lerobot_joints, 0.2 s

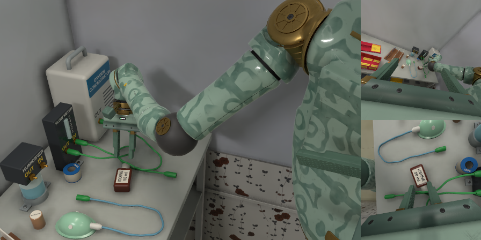R joints 48 14 97 83 93 142 -19, 274 -575 884, 29 29 -91, 71 -70 1, 31. L joints 68 50 -57 143 79 -46 -124, 339 4 1274, 28 -92 -27, -87 -36 35, 110. Torso joints 426. Base. Camera 578 151 1580, -45 -66 -60, -82 57 -1
{"right_j1.pos": 47.7, "right_j2.pos": 14.4, "right_j3.pos": 97.1, "right_j4.pos": 83.2, "right_j5.pos": 93.3, "right_j6.pos": 142.0, "right_j7.pos": -18.8, "right_grip.pos": 28, "left_j1.pos": 68.4, "left_j2.pos": 49.8, "left_j3.pos": -56.6, "left_j4.pos": 143.3, "left_j5.pos": 79.1, "left_j6.pos": -46.0, "left_j7.pos": -123.6, "left_grip.pos": 100, "t1.pos": 425.7, "forward.pos": 0.0, "left.pos": 0.0, "turn_left.pos": 0.0}

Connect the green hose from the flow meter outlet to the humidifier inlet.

{"right_j1.pos": 52.5, "right_j2.pos": 15.4, "right_j3.pos": 101.6, "right_j4.pos": 82.3, "right_j5.pos": 80.8, "right_j6.pos": 141.2, "right_j7.pos": -38.2, "right_grip.pos": 28, "left_j1.pos": 68.5, "left_j2.pos": 49.8, "left_j3.pos": -56.6, "left_j4.pos": 143.3, "left_j5.pos": 79.2, "left_j6.pos": -46.1, "left_j7.pos": -123.5, "left_grip.pos": 100, "t1.pos": 425.4, "forward.pos": 0.0, "left.pos": 0.1, "turn_left.pos": 0.0}
